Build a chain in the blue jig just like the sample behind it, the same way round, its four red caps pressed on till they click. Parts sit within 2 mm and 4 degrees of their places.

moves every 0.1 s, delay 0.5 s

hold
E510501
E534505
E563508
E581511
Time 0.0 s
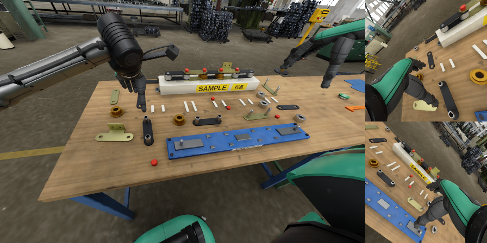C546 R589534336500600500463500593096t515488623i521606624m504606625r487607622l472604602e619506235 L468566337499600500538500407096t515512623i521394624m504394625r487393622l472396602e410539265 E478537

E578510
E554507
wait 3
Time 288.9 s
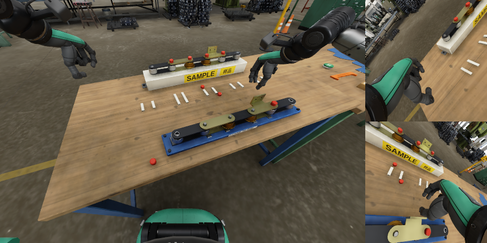C550 R569568357500600500502500600030t515524624i524569625m506569625r491540566l479539560e617538264 L423553345500600499499499400029t516484607i516423607m506456574r490460566l478461560e377527252 E500540

R485531512500508500500
R493528505
R498521502501501500500
R500511500
hold
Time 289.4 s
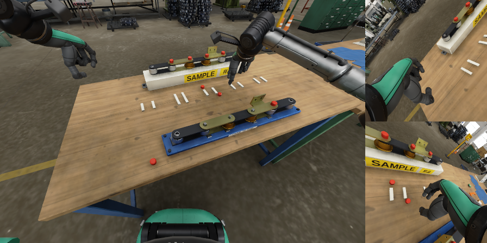C550 R550574372501600500535500594030t515524624i524569625m506569625r491540566l479539560e598540285 L423553345500600499499499400029t516484607i516423607m506456574r490460566l478461560e377527252 E500540

hold
hold
R500500500
hold
hold
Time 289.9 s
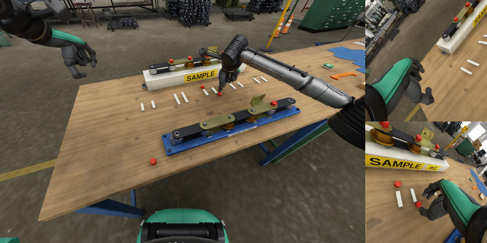C550 R546586375501600500542499591030t515524624i524569625m506569625r491540566l479539560e592545288 L423553345500600499499499400029t516484607i516423607m506456574r490460566l478461560e377527252 E500540

R500505499
R500511499499501499500
R501515500
R500516500
R501515500
R500512500
R500507500
hold
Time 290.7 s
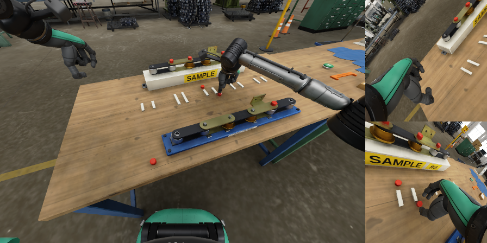C550 R546588375501600500542499591030t515524624i524569625m506569625r491540566l479539560e592546288 L423553345500600499499499400029t516484607i516423607m506456574r490460566l478461560e377527252 E500540

Rt501500501
Rt501501501i500498500m500498500
Rt501504500i500496500m500495500
Rt501505500i500496500
Rt500505500i500496500m500495500
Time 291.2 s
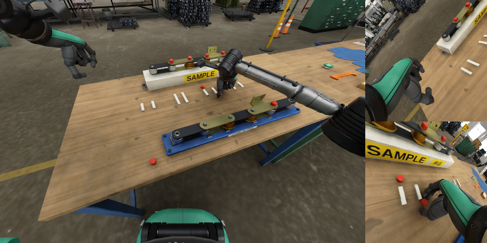C550 R546595375502600500543500590030t514524624i524569625m506569625r491540566l479539560e591548288 L423553345500600499499499400029t516484607i516423607m506456574r490460566l478461560e377527252 E500540

Rt500504500i500496500m500495500
Rt500505500i500496500m500495500
R501501500t500505500i500495500m500495500
Rt500505500i500501500m500495500
Rt500502500i500499500m500499500
Rt500506498i499497499m500499499r500500499
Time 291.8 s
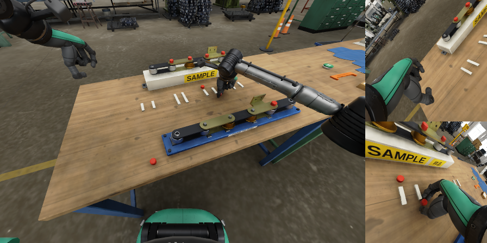C550 R546595375502600499543500590022t515527625i524564625m506564625r491540566l479539560e591548288 L423553345500600499499499400029t516484607i516423607m506456574r490460566l478461560e377527252 E500540

Rt501510497i499494499m500497498r500500497l501500498
Rt501512496i499494498m500495497
Rr500500497l501500497
Ri499494498m500494498r499500497l501500497
hold
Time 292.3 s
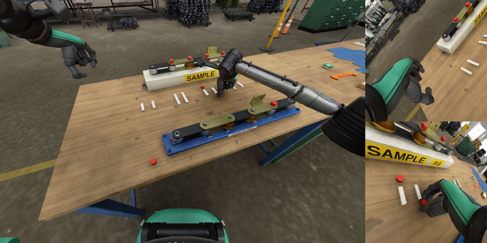C550 R546595375502600500543500590016t515530625i524563626m506559626r491540566l479539560e591548288 L423553345500600499499499400029t516484607i516423607m506456574r490460566l478461560e377527252 E500540

Rr500500497l500500498
Rr500501497l500500498
R500500500
R500495500r500501497l500501498e501495501
R500489500e501492501
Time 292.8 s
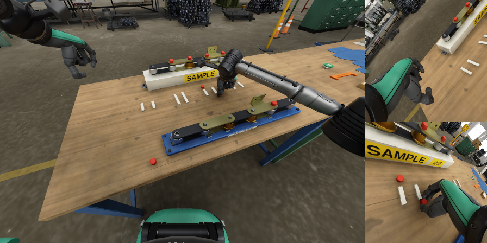C550 R546595375502600500543500590013t515532624i524561625m507559625r490540561l479539556e591548287 L423553345500600499499499400029t516484607i516423607m506456574r490460566l478461560e377527252 E500540

R500481500
R500474499r499501499l500501499
R500465498500499500500t500507499i499496499m499496498
R501459496500498500500r500502499l500501499
R506460487500493500500l500501499
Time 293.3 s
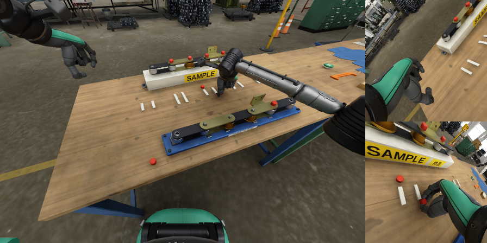C550 R546594375502600500543500590013t515532624i524561625m507559625r490541558l479539553e591548287 L423553345500600499499499400029t516484607i516423607m506456574r490460566l478461560e377526252 E500540

R511467476499488500500t500508498i500496499r500501500
R516476468500484500500e535491475
R517485464500481500500t500510497m500496498e538494469
R517493463499480500500t500511497i499495499m500495498e536497465
R517497463499480500500
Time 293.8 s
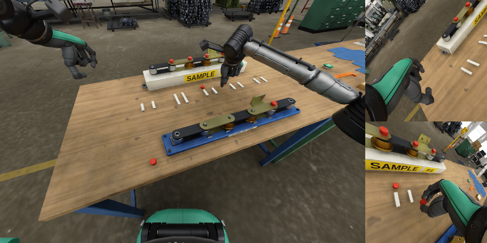C550 R547577374502600500540499591013t515532625i523561625m506558625r490542556l478541551e592542288 L423553345500600499499499400029t516484607i516423607m506456574r490460566l478461560e377527252 E500540

R517498463499481501500r500500499
R516501462499481501500i499495498
R516501463499481501500t501510497
R516503465500481500500
R514508470500483500500
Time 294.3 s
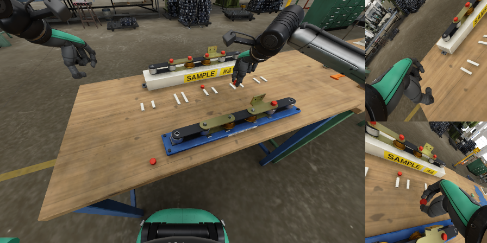C550 R555568357502600501510499599012t514532624i524561625m506559625r490543556l478541551e609538275 L423553345500600499499499400029t516484607i516423607m506456574r490460566l478461560e377527252 E500540

R511513475499487501500
R507516484499492501500
R504516492499496500500t501509498i499496499m500495498
R502511497499498500500t501507498i499497499m500496498
hold
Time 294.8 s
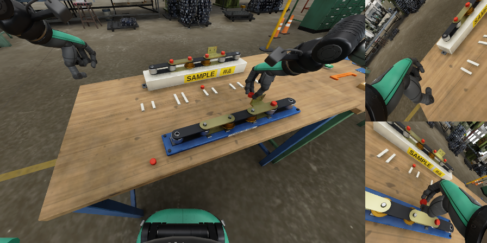C550 R563569338501600501476499597012t514532624i524560625m506559625r490543556l478541551e623537253 L423553345500600499499499400029t516484607i516423607m506456574r490460566l478461560e377527252 E500540

hold
hold
hold
R500502500
R501505501
